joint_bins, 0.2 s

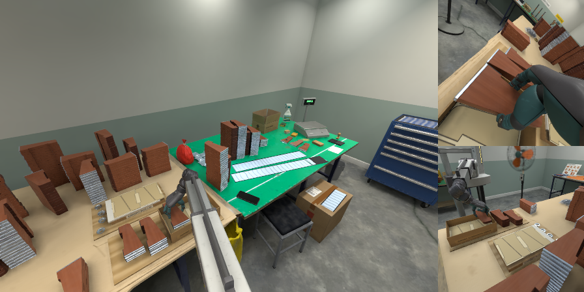R joints 27 83 207 36 -93 -105, 669 -193 117, -1 0 -100, 22 97 0, 59, tips 16 11 122, 23 85 123, 6 85 123, -8 28 64, -17 31 56. Torso joints 696. Base. Camera 19 106 904, 63 -62 -48, -70 -71 0

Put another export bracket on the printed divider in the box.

128 126 129 129 129 120 123 127 128 127 128 128 128 128 128 128 128 128 128 128 128 128 128 128 128 128
